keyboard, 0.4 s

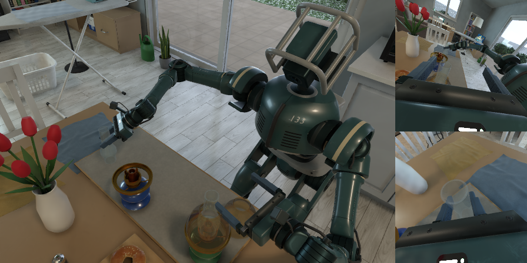R -333 748 816, -78 58 -26, -31 0 95, 38. L 121 549 430, -62 7 78, 76 -17 63, 110. Base. Camera 880, 3 64 77, 100 -4 0

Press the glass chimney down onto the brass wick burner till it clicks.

R> d28 r51 s39 q8 x10
